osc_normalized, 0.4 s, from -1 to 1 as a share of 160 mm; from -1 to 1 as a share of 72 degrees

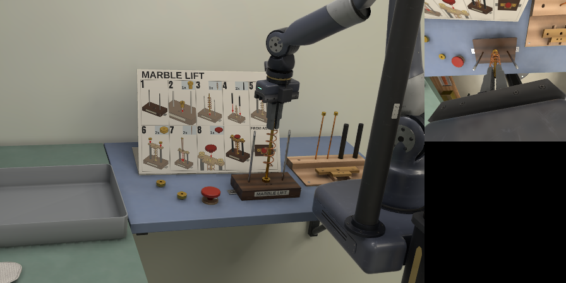R 349 219 198, 0 -1 -100, 24 -97 0, 7. Base. Camera -1137 889 805, 87 -30 -38, -29 -95 9

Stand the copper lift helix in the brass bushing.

[-0.004, 0.002, -0.055, 0.000, 0.000, 0.000, 1.00, 0.000, 0.000, 0.000]
